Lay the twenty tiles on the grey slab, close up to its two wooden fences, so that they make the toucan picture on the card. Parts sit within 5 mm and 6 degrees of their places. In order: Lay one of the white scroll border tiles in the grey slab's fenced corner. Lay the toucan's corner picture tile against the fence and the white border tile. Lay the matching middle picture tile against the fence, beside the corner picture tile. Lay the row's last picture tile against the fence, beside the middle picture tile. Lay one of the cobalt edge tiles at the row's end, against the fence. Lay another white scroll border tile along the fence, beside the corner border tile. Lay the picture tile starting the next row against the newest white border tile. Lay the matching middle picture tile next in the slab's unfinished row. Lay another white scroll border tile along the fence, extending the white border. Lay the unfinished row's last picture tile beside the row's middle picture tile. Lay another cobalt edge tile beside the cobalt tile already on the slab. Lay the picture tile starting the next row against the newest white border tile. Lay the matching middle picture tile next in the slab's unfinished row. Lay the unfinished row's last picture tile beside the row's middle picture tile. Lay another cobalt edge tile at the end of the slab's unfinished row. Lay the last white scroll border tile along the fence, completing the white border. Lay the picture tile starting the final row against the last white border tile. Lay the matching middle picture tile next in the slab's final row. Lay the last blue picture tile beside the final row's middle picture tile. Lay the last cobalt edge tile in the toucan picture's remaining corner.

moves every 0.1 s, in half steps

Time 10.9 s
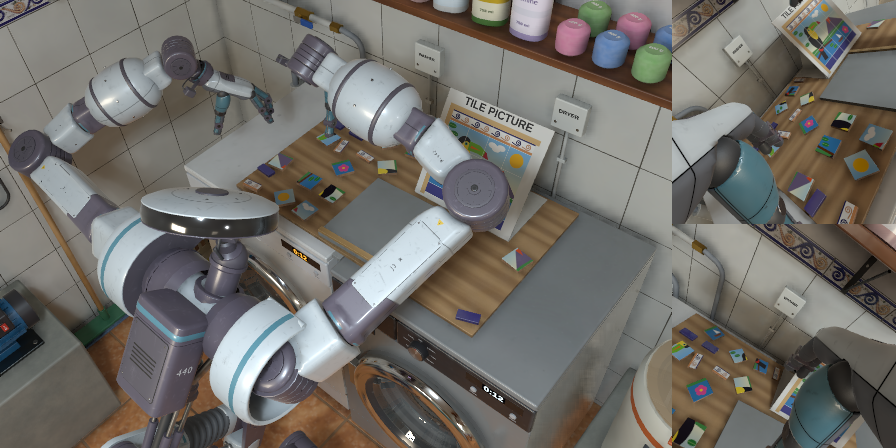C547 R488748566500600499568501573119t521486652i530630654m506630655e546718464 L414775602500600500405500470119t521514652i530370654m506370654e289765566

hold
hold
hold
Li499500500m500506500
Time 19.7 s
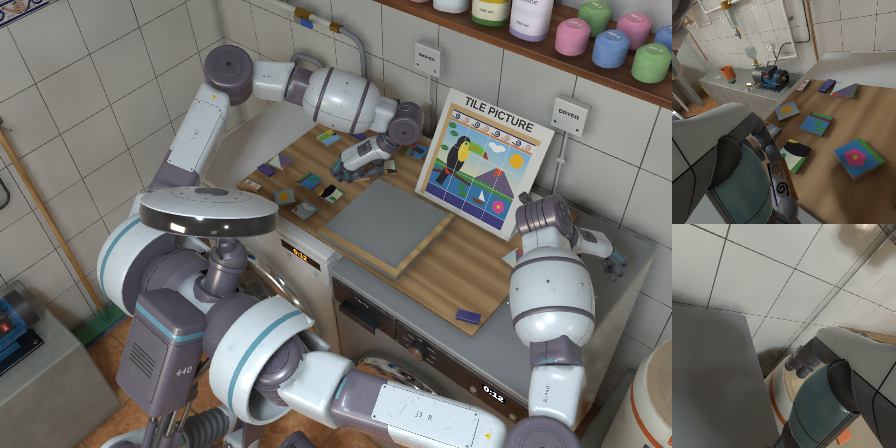C547 R607795473500600499599500513119t521486652i530630654m506630655e560762359 L490810575496598522599500517031t524477635i525408636m508445579e417726584

L528502375498558500500e552478466
L528506373498558502500e557482463
L528510373498556500500e561486461
L528514373498556500500e566490456
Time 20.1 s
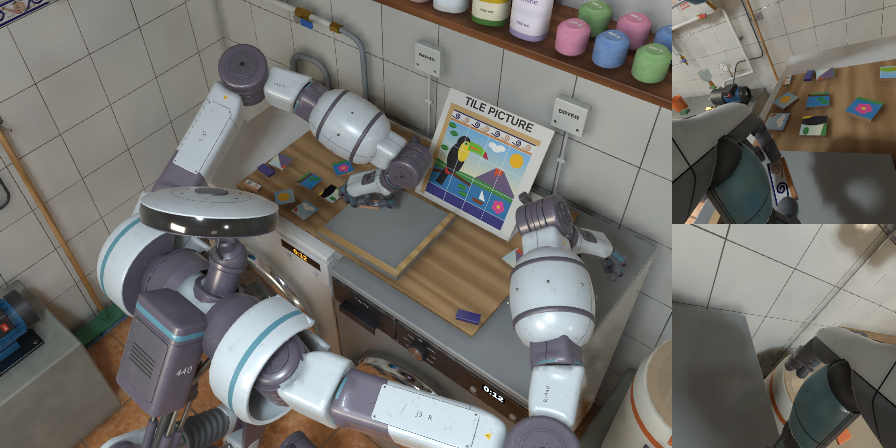C547 R607795473500600499599500513119t521486652i530630654m506630655e560762359 L496811550504598521597501477031t524477635i525408636m508445579e429722577

L527516377498556500500e564494456
L524518385498554500500e562498457
L524520400498548500500e557500459
L517514423498536498500
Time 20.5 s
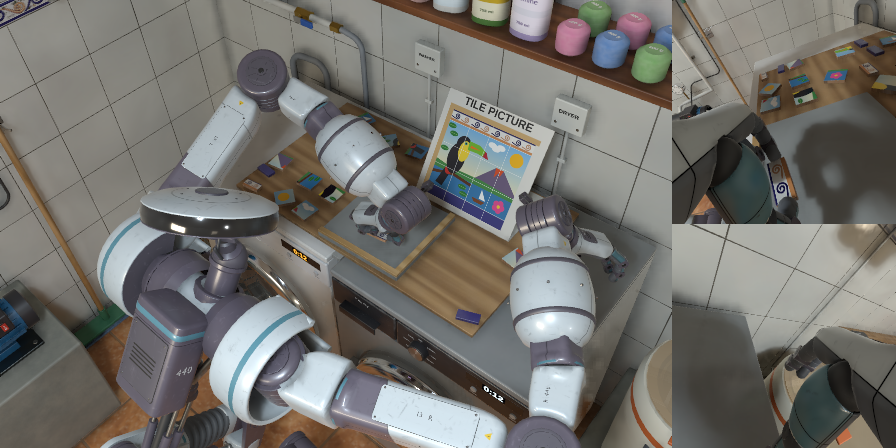C547 R607795473500600499599500513119t521486652i530630654m506630655e560762359 L501814527511598518582502443031t524477635i525408636m508445579e441721568

L510508446498524498500
L506502475498512498500
L503500492
L500500500500500500500
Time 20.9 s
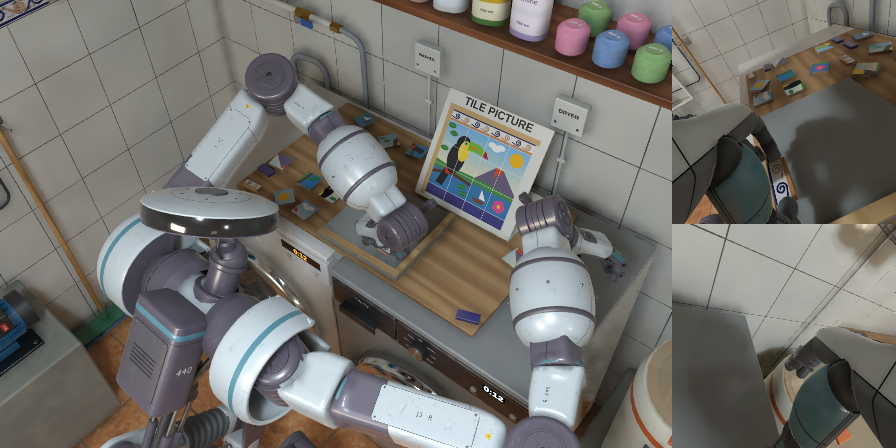C547 R607795473500600499599500513119t521486652i530630654m506630655e560762359 L503815520513598516575501434031t524477635i525408636m508445579e445721565

hold
L500500500t502492498i500507498m500499499
L500504498500498500500
L501514496500496500500
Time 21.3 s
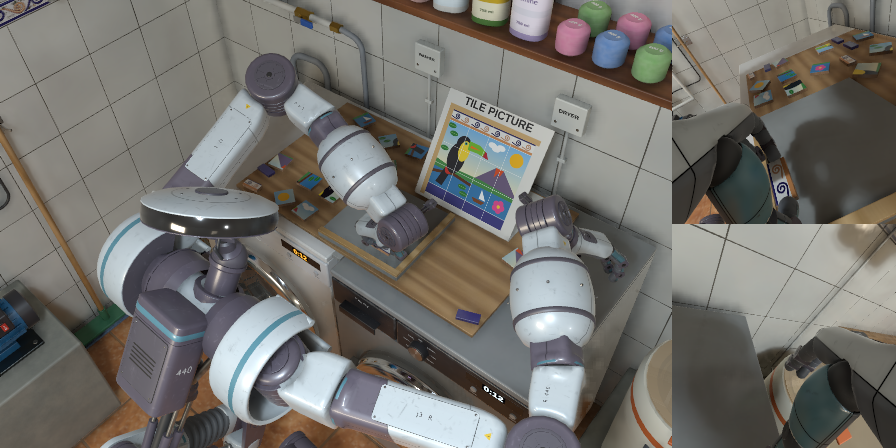C547 R607795473500600499599500513119t521486652i530630654m506630655e560762359 L502815520513598517575501434031t525477635i524408636m508444579e445721565

L501522494500494500500
L499524496
L497520496e508506497
L495514495
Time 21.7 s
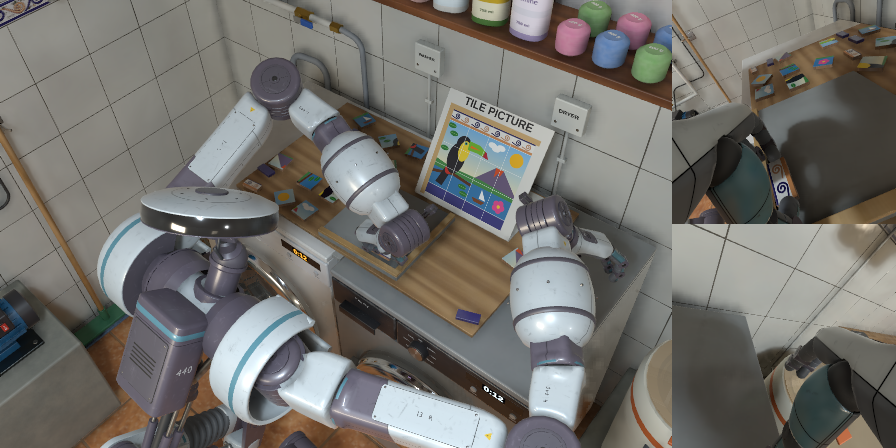C547 R608795473500600499599500513119t521486652i530630654m506630655e560762359 L502820519513598517577501436031t526477635i524408636m508444578e447724564

L493510493
L493512495
L498510498
L500506500
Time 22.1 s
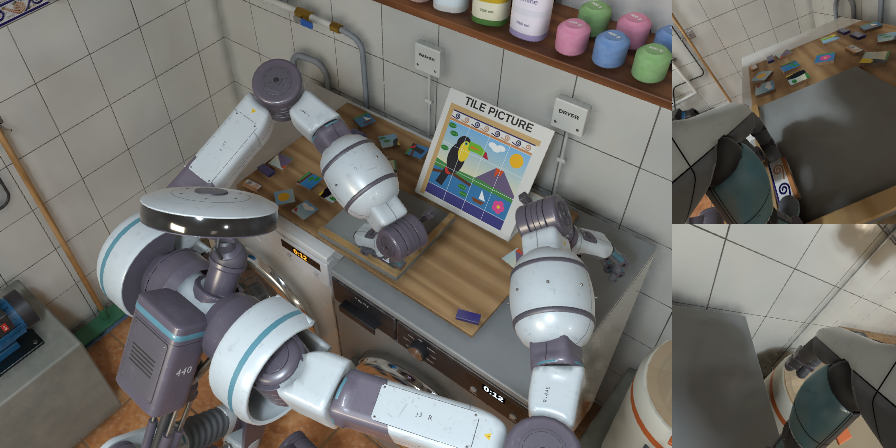C547 R607795473500600499599500513119t521486652i530630654m506630655e560762359 L501822518513598517577501436030t526477635i524408635m508444578e448725564

L500504500t500492497
hold
hold
L500502500t500494499i501505499
L500500500t500498500i500502500
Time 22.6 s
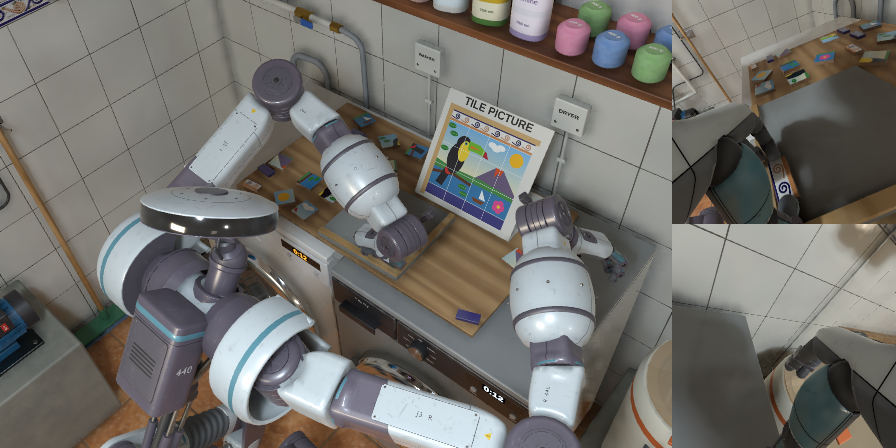C547 R607795473500600499599500513119t521486652i530630654m506630655e560762359 L501822518513598517577501436030t526476634i524408635m508444578e448725564

L498494500t500501501i500501500
L498490498t499501502i500499500
L500488500t498501503i500499501
L503490504498500498500t500501503i500498502
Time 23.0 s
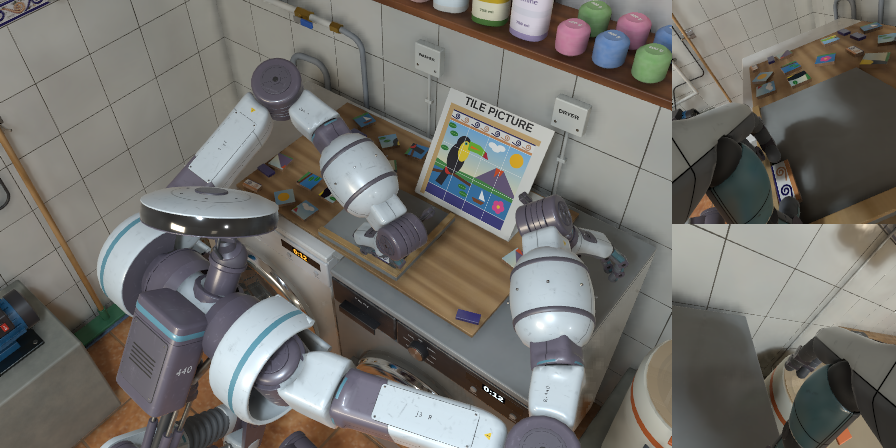C547 R607795473500600499599500513119t521486652i530630654m506630655e560762359 L501821518513598517577501436032t525478636i524407636m508444578e448724564

L505490509493500491500t497504506i498496507m500501505
L506490511486500484500t496503505i498496507m500502509e458498532
L507490505483500480500t498502503m500502509e455498535
L509492495485500480500m500500507
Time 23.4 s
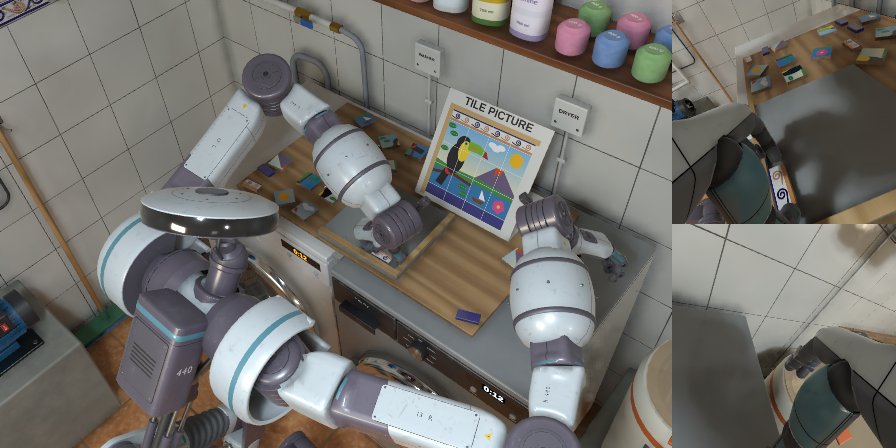C547 R607795474500600499599500513119t521486652i530630654m506630655e560762359 L503819519522597509577489437037t522481642i523402643m508446587e441724569

L516494484490500487500m500500506
L523498474t500501500
L521500477m500500502
L514502482
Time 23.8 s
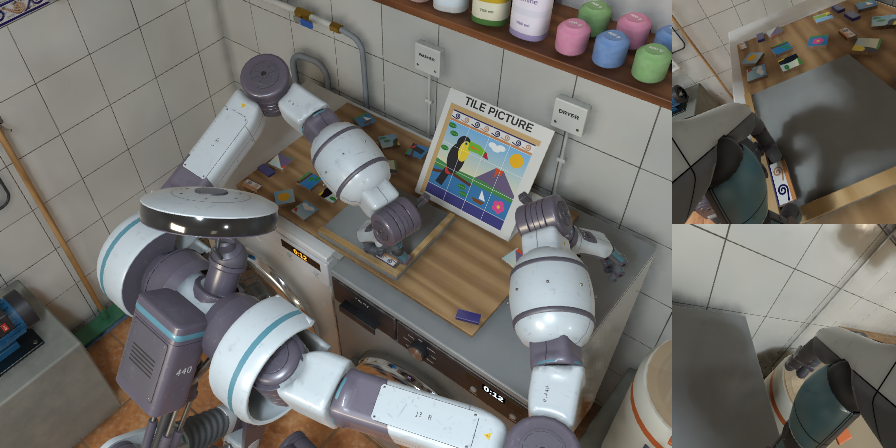C547 R607795473500600499599500513119t521486652i530630654m506630655e560762359 L507818515527596505576482437037t523482642i522402644m508446592e442725569

L506500489
L505500491
L503500493
Li500501501
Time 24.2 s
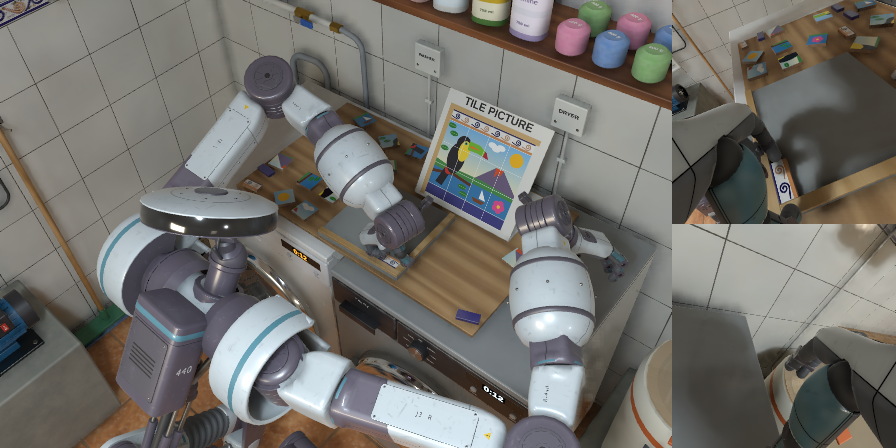C547 R607795474500600499599500513119t521486652i530630654m506630655e560762359 L508818513527596505576482437038t523482642i522401644m508446592e444725568

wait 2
Li500502500
Rm500499500
Ri497500500m500482500
Ri494500500m500450485 Li500502500
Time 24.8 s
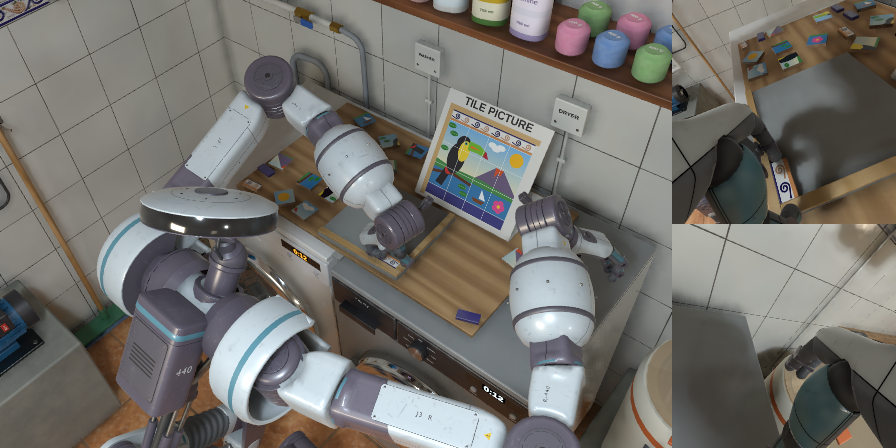C547 R607795474500600499599500513119t521486652i529630654m506625655e560762359 L508818513527596505576482437038t523482642i523401644m508446592e444725568

Ri493500499m502434457
Ri495500499m503449443 Li500503499
Rm503477458
hold
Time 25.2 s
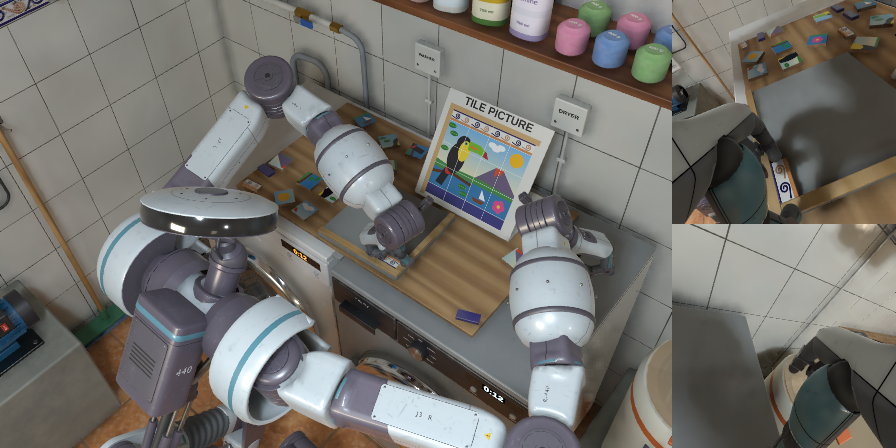C547 R607795474500600499599500513086t521486652i522629653m508555599e560762359 L508818513527596505576482437038t523482642i523402644m508446592e444725568

Rm500499494 Li500503500
hold
Rt500503501i500490502 L498500502
Rt500506501i500486502 L493496507
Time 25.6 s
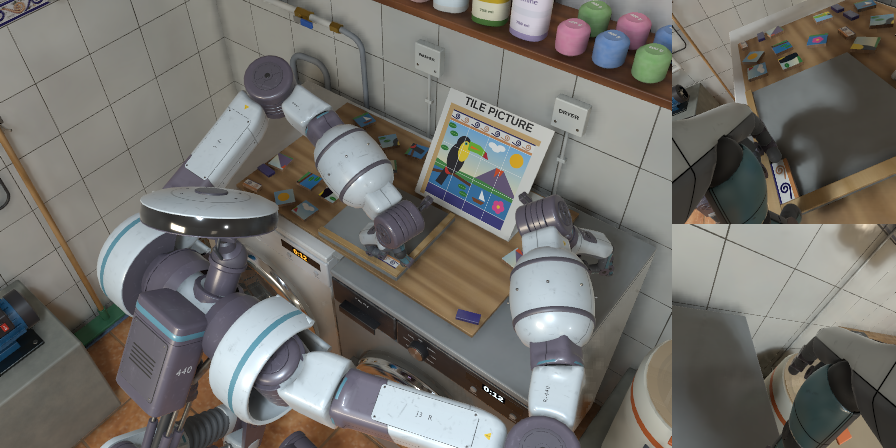C547 R607795473500600499599500513081t522488652i522623654m508554593e560762359 L507818513527596505576482437037t523482642i523403644m508446592e444725568

Rt500509501i500486501 L489486510e481484507
Rt500510500i500489500 L489466510i499500500
Rt500510500i500490500 L486456516500492500500i500498500
Rt500510500i500489496 L478464529500474500500
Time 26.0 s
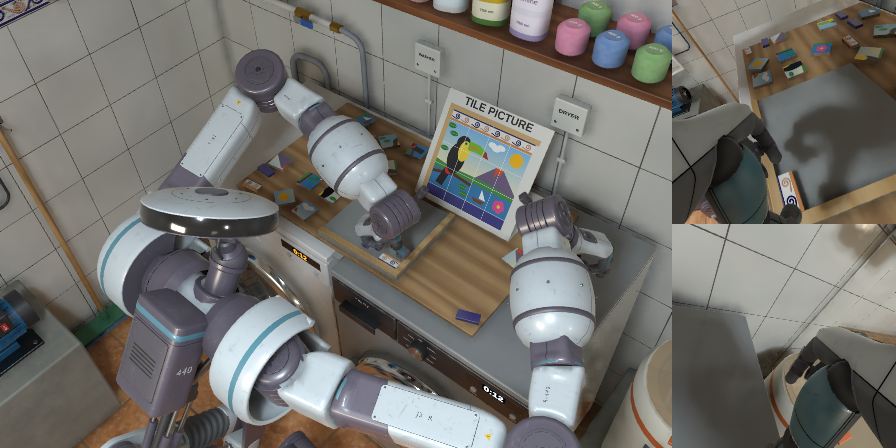C547 R607795473500600499599500513060t522501653i522607654m508554593e560762359 L505811516527596506578482440037t522482642i523403644m508446592e439721570

R490500503t500510500i501489490 L466478547498456502500e461490522
R473500512t500510499i500495493 L457484563499440504500e450492530
R445498524t500510494i500498493 L450484572497430507500e442494533
R414498537t501510490i500500499 L444486575497426507500e433502540
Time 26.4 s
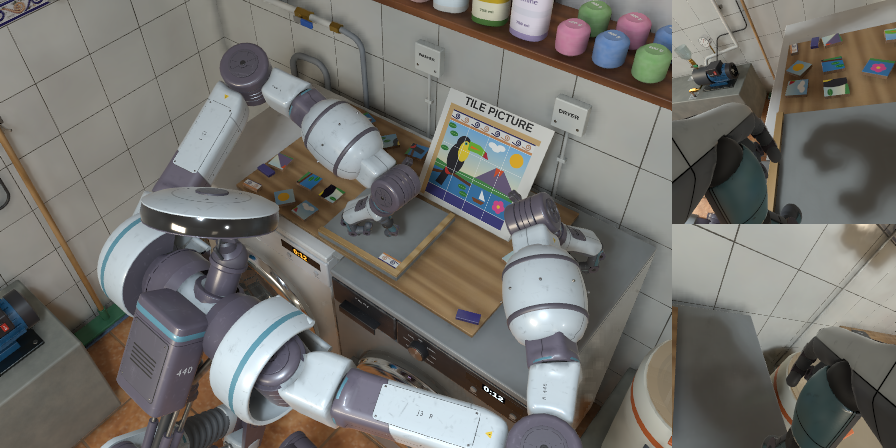C547 R600795476500600499599500513041t522515650i522598644m508554593e560761360 L496808528520597515596483477037t522482642i523402644m508446592e430720575

R393500546500500500500t501506500i501494497m500500499 L445486579497426505500e427504541
R380502552t499496504i500499499m500500501 L447490578497426505500e425506539
R375504555500498502500t500500497i500501499m500500501 L447492578497426505500e421508538
R373506559t500505495i500499500m500500499 L446494577495428505500m500500501e415514539
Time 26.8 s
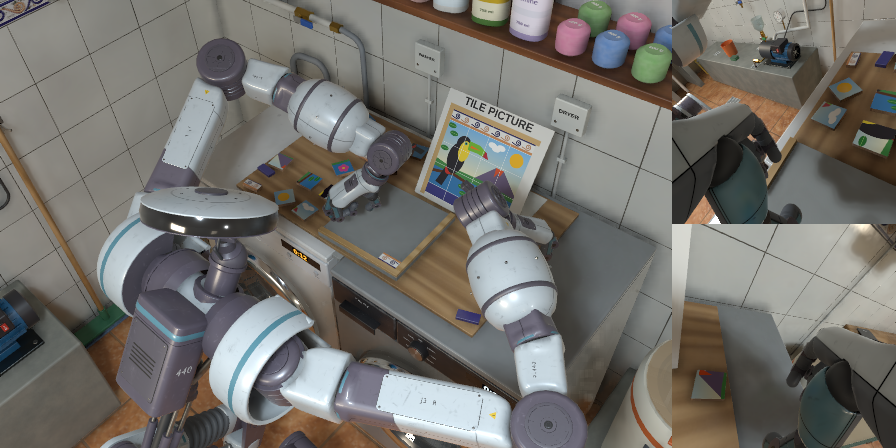C547 R577795487501600500599499514038t523517647i523597643m508554593e564759368 L484806544509598520595485528038t522482642i523402644m508446592e414721583

R376506563t500513494i501492499m500499496 L446492577494428503500e408512536
R376508566t500500496i500501500m500499500 L447494578494426501500e402512532
R377508570m500500502 L447492578494426501500e394532538
R380510576m500501502e516462627 L445492579494428499500e391552540
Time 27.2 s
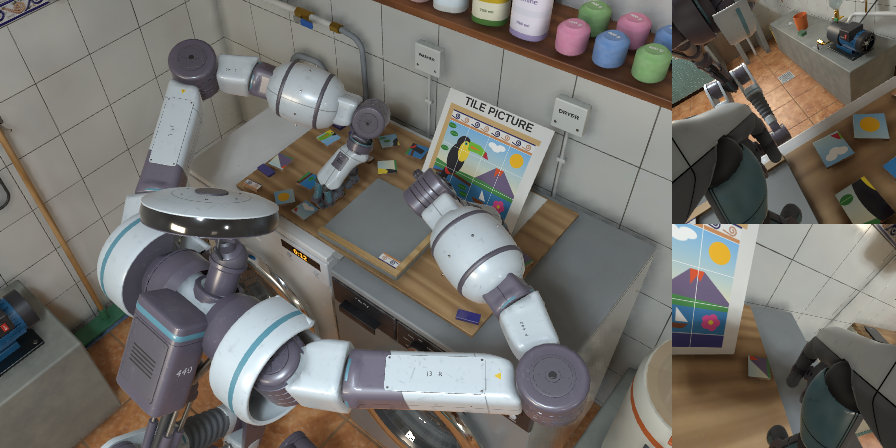C547 R553796499500600500599499514035t523520642i523596643m508554593e568754387 L474804559499598518569488571037t523482642i523402644m508446593e395724590

R385512583498498502500t500498499e507444634 L445492579494428499500
R390512589e494424640 L445490579496428499500e379556528
R396510592e485430646 L444486577496426499500
R403512599500498500500e473428647 L442490577495428497500e378558512
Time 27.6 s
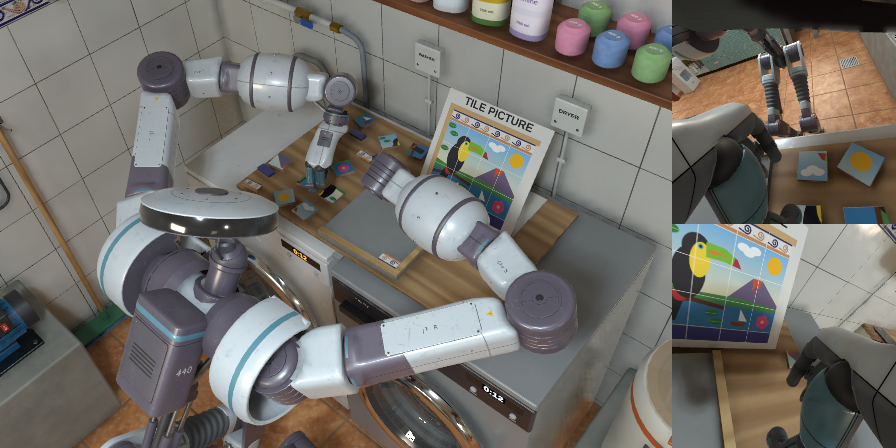C547 R532799517500600499599500514037t523519642i523597643m508554593e568742415 L462802575492599512526490596037t523482642i523402644m508446593e372735596

R413514608e465440647 L445488579497428494500e377554504
R421514612e460462645 L443490579497428494500e380548495
R432514619e460488639 L443488579497426494500e383544489
R443516623e457500634 L444488577497426494500e386548482
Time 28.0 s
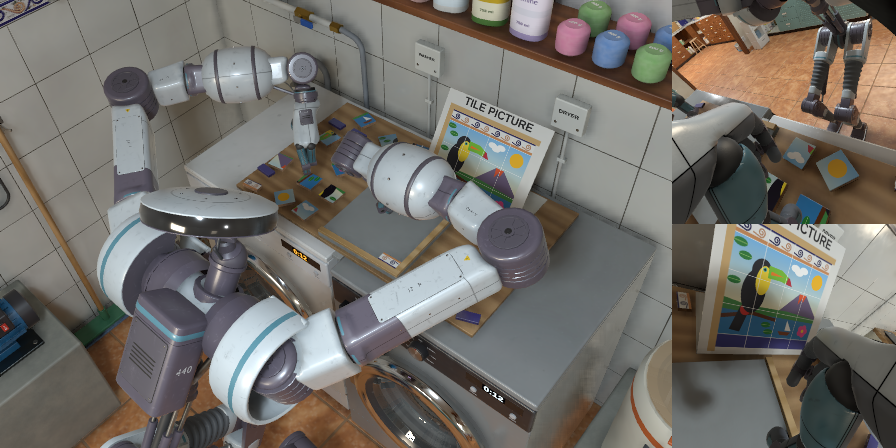C547 R517802540501600499599500515037t523519641i523597643m508554593e561733444 L451799590491599506475492597037t523482642i523402644m508446593e348744596

R452518626e453508624 L444488577499426494500
R462518631502498502500e450512614 L444488577499428494500
R471518632e447514607 L442488577501428492500
R481514634502498500500e444514601 L442486575501428492500e404544463
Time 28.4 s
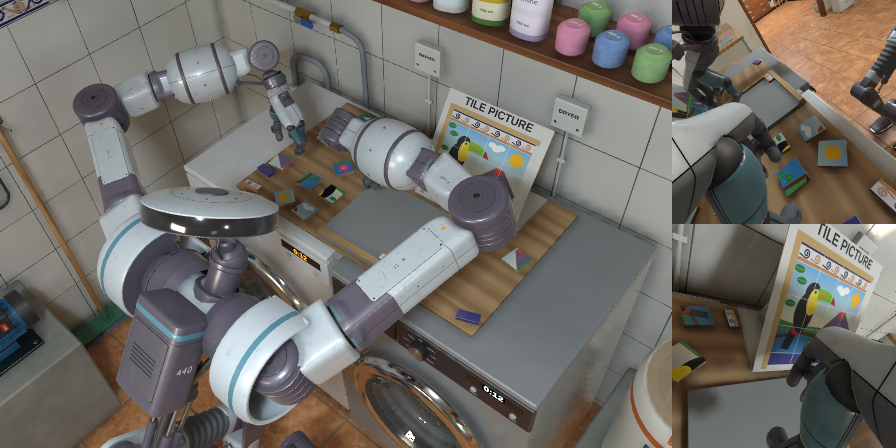C547 R510805567500600499599501515037t523519641i523597643m508554593e551735468 L441797605493600501431495572037t523482642i523402644m508446593e327751591

R487514635e441518595 L442486575503428492500e407544461
R496514638e439524592 L442488577503426493500
R502516637e436524586 L446488575505430493500
R506516637e430524585 L451488566505436495500
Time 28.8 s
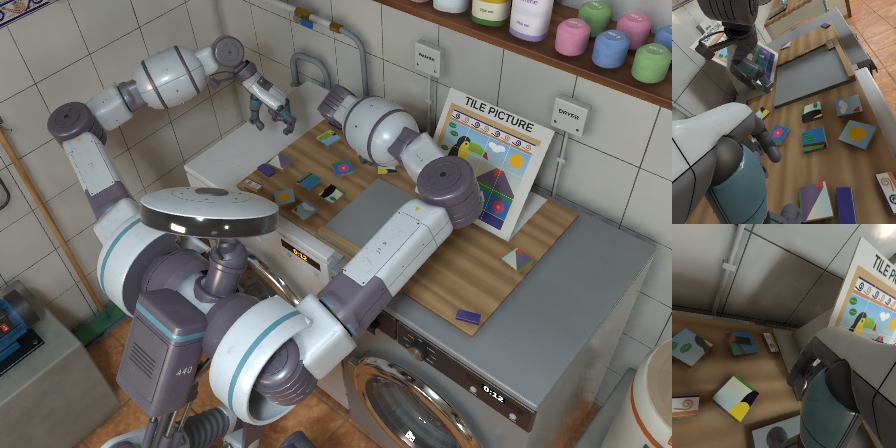C547 R509808594500600498599501516037t523519641i523597643m508554593e538739488 L430794620498600499405498530037t523482642i523402644m508446593e311759583

R509520634504498499500 L459490554505446495500e449528471
R512522636e425548582 L470492541504460497500
R515524631e427584579 L480498527504474497500
R516526621e424596574
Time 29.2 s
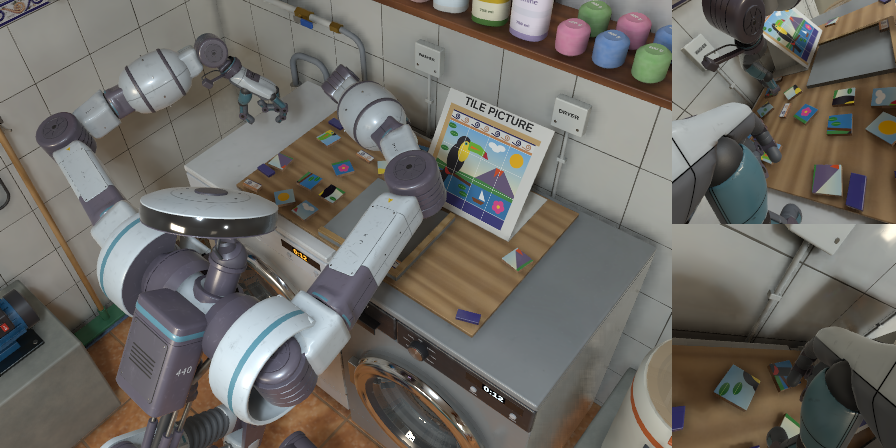C547 R510811618499600498599501517037t523519641i523597643m508554593e522749505 L424793628500600500400500506037t523482642i523402644m508446593e303763578

R516528597e426580563
R512522571e436542546
R510516541
R509506519 L500498498
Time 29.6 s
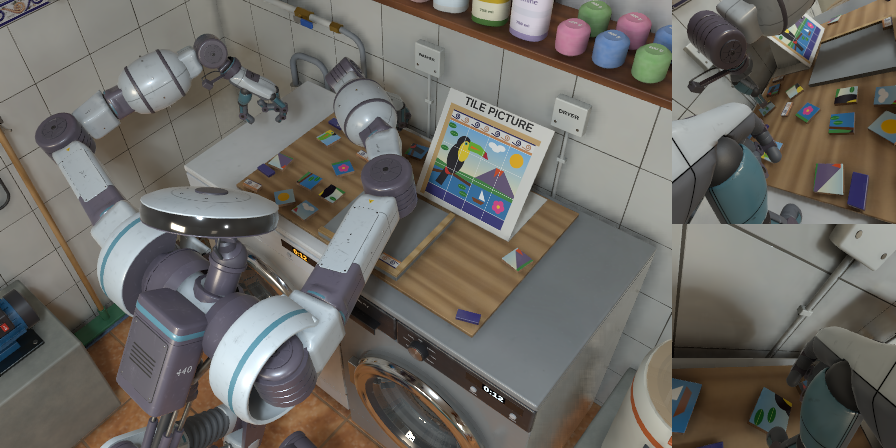C547 R512816633499600499599501517037t523519641i523597643m508554593e508760516 L424793628500600501400500505037t523482642i523402644m508446593e303763578

hold
hold
hold
hold
hold
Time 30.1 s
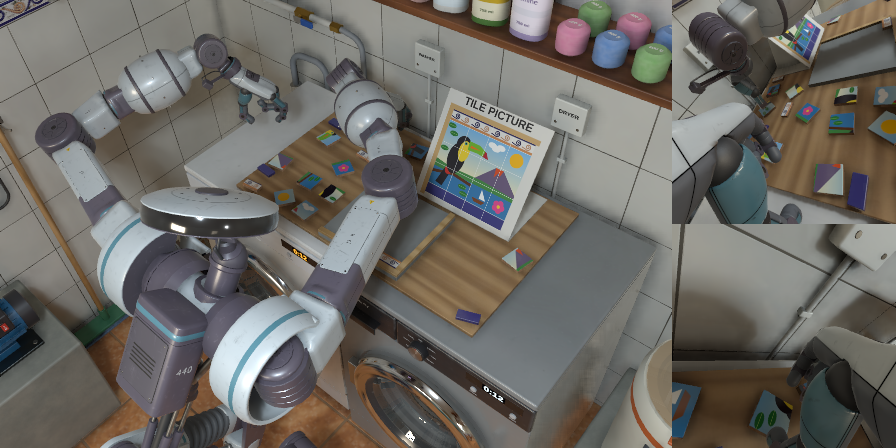C547 R513816634500600500599500517037t523519641i523597643m508554593e508760516 L424793628500600501400500505037t523482642i523402644m508446593e303763578

R502510500t499497505i499503505
R506520499498498500500t499496507i499502506
R506524499i499503505
R504520499
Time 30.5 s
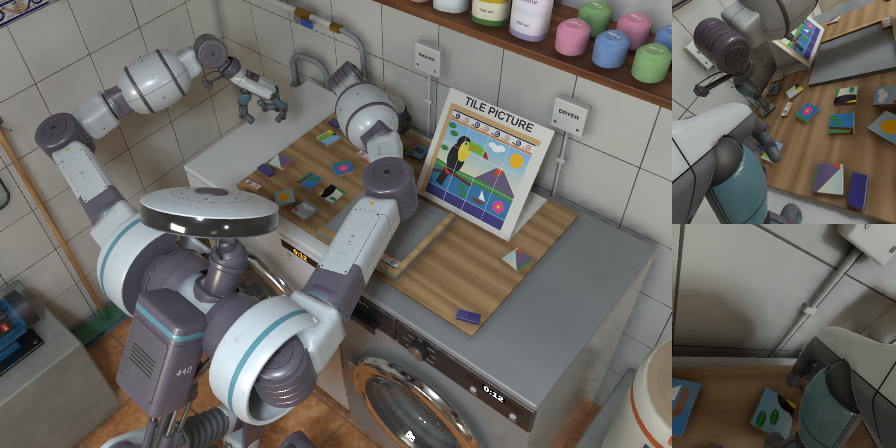C547 R513819634500600499598500518042t522515648i522600649m508554593e508762516 L424793628500600501400500505037t523482642i523402644m508446593e303763578

R500522500
R498526500
R500528500
R500528500
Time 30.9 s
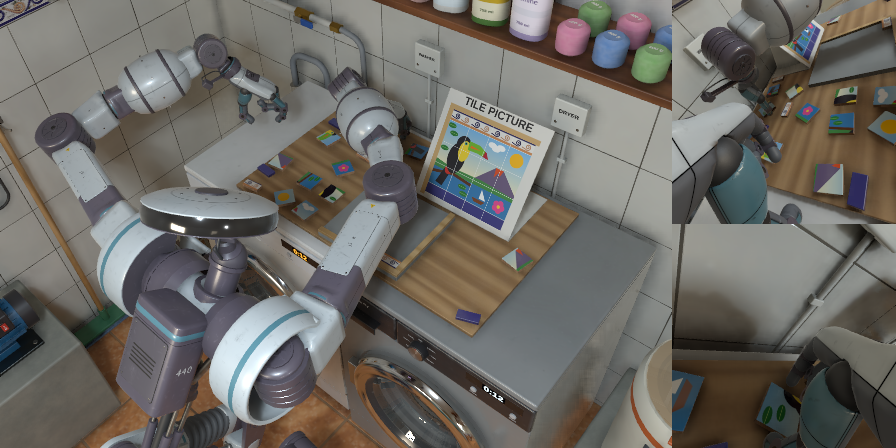C547 R513824634500600499598500518043t522515649i521601650m508554593e508765516 L424793628500600501400500505037t523482642i523402644m508446593e303763578

hold
R500516500
hold
Rt499500500
hold
R500520500t501504494i501496494
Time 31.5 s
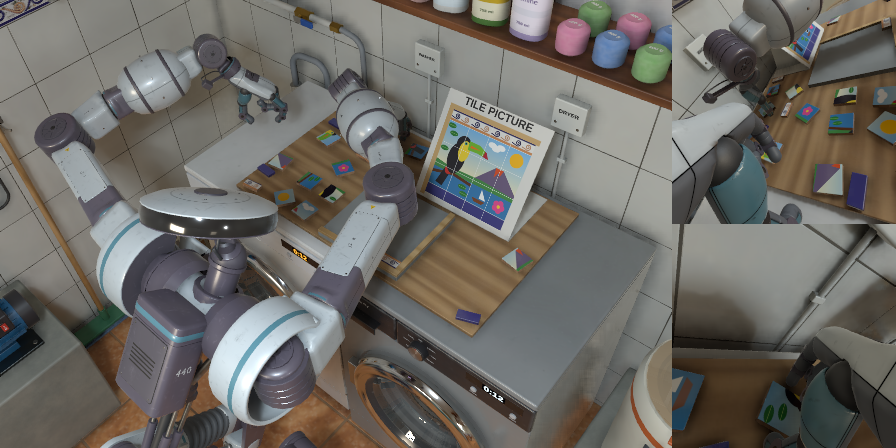C547 R513824634500600500598500518043t522515648i521602649m508554593e508765516 L424793628500600501400500505037t523482642i523402644m508446593e303763578

R500526500500500500500t501505491i501495492
R502532500t502505492i502495492e504524499
R506534501t502506492i502496492e504530499
R502534502t502505493i502495494e502530498
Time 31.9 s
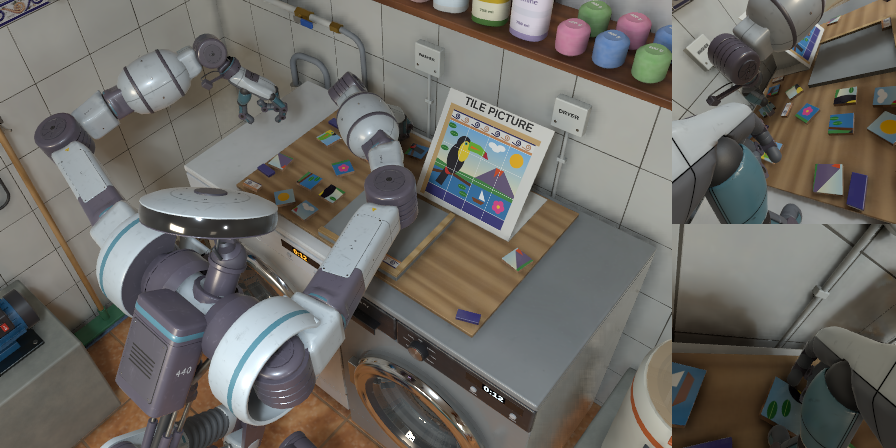C547 R513827633500600500598500518035t523521638i523596639m508554593e509768516 L424793628500600501400500505037t523482642i523402644m508446593e303763578

R504534501t501505495i501494496
R505530503t500502502i500496500
Rt500507502i501491500m500500497
Rt501514501i502485498m500499496
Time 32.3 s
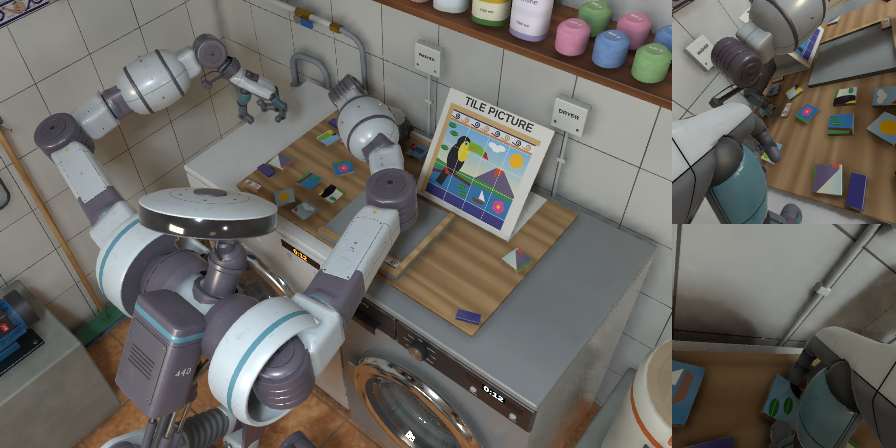C547 R513828633500600500598500517031t524523634i524594635m508555592e509770516 L424792627500600502400500505037t523482642i523402644m508446593e303763578

Rt501517499i503483496m500500496
Rt501517497i503483495m500500496
R502524502t501516496i502484495m500500496
R502510502t501513497i502487496m500500496
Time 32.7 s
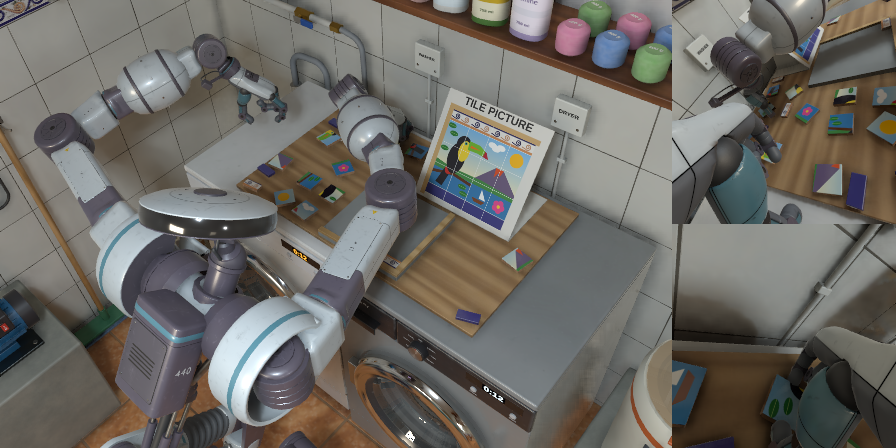C547 R513828633500600500598500517030t524523634i525592634m508554586e509770516 L424793628500600501400500505037t523482642i523402644m508446593e303763578

R502492502t501512498i501488497m500500496
R502478500t501511499i501490498m500500496
R500466500t501510498m500500496
R498458498t501508498i501492498m500500497
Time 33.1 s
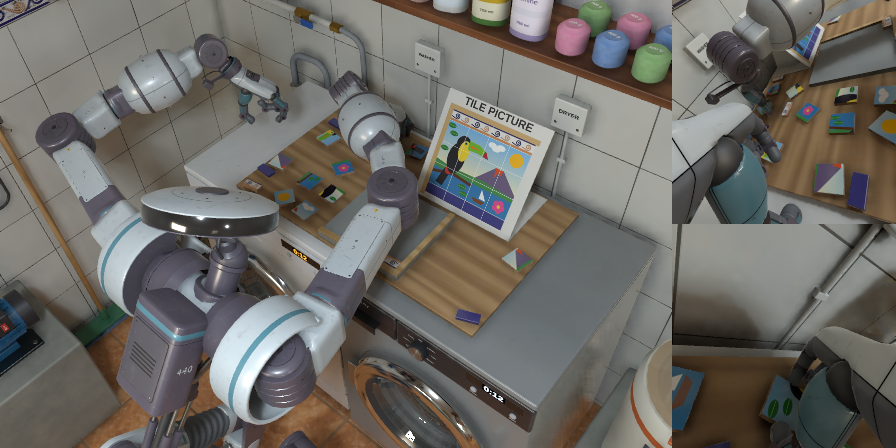C547 R514825634500600499598500518030t524523635i524592635m509554581e509768515 L424793628500600501400500505037t523482642i523402644m508446593e303763578

R499456496500496500500m500501498
R500462472500482500500m500501498e556474466
R502470441500464500500e604474434
R501474411500448500500e634478406
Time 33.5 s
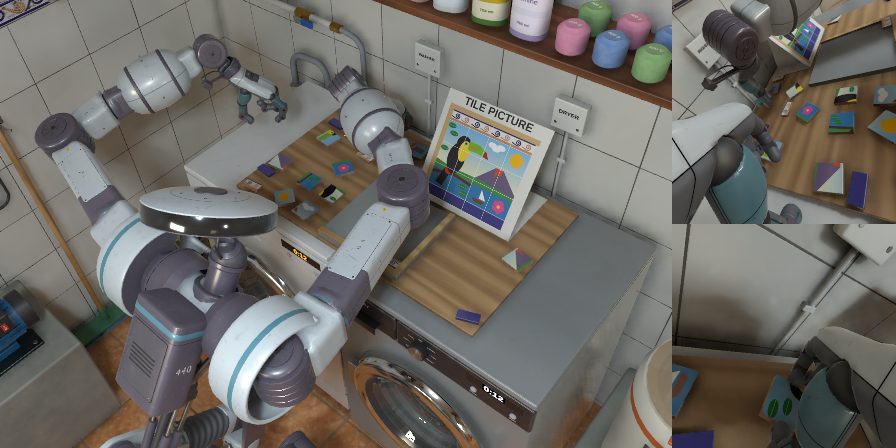C547 R513818629501600500596499529031t524523635i524592635m509555578e519764509 L424793628500600501400500505037t523482642i523402644m508446593e303763578

R501472395500438502500e641484383
R497476385500430502500e635490371
R497480381500426502500e622496367
R497488379498426502500e611504359
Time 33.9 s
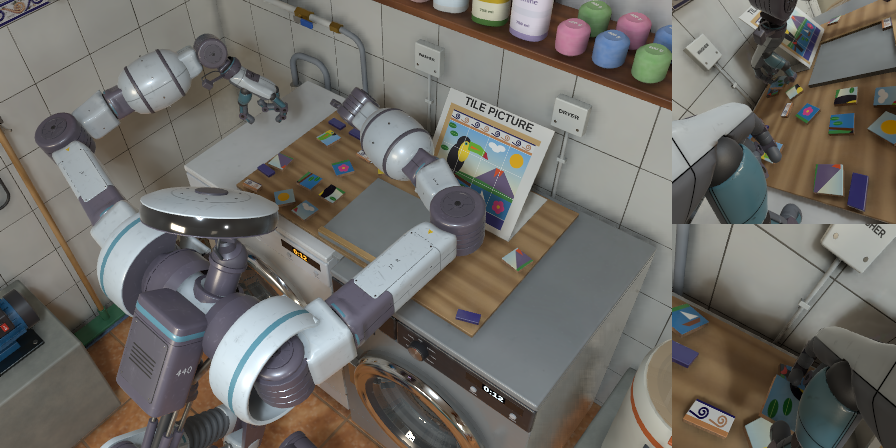C547 R512813607502600501573498568031t524523635i524592635m509555578e545761485 L424793628500600501400500505037t523482642i523402644m508446593e303763578

R498490377498426502500e597510359
R498492377498426502500e584514356
R498496377498424502500e571520360
R498500377496424503500e560522360
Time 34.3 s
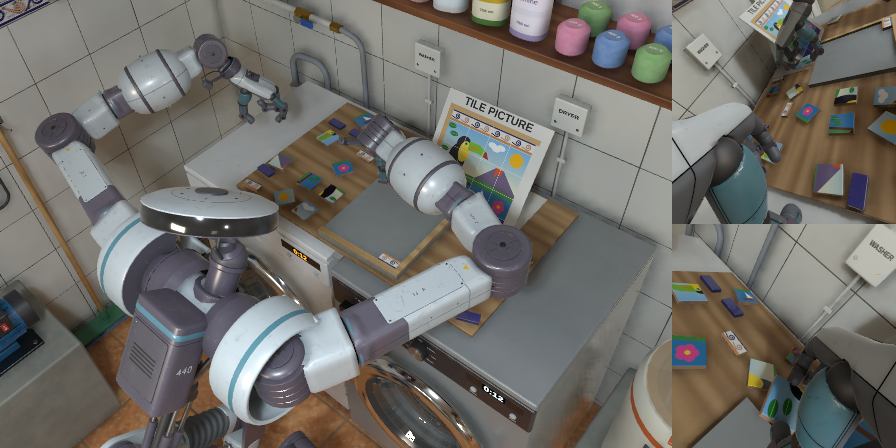C547 R511812583502600501530498595031t524523635i524592635m509555578e562763458 L424793628500600501400500505037t523482642i523402644m508446593e303763578

R498504377496424503500e549524366
R499508379497424505500e538524373
R497512379499424504500e527528383
R497514379498426502500e520530390
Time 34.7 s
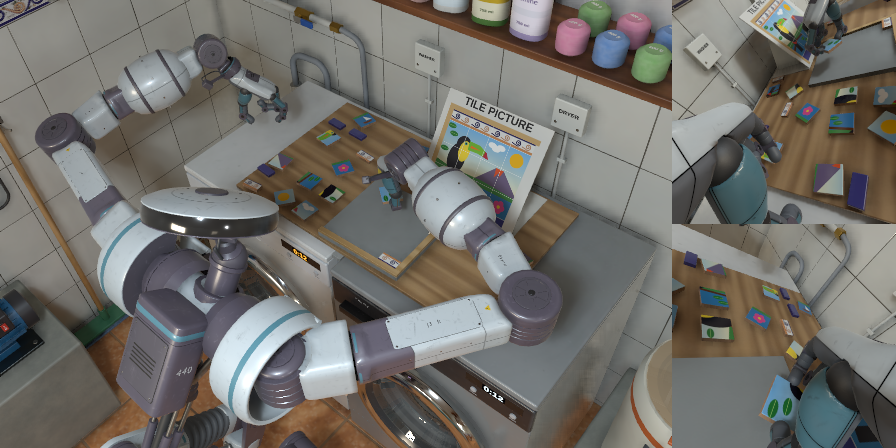C547 R511813561501600501485499599031t524523635i524592635m509555578e570768432 L424793628500600501400500505037t523482642i523402644m508446593e303763578

R497518379496426503500e514532401
R498520387496430503500e508532416
R499522397496436503500e504530431
R498518419496448503500e501524453
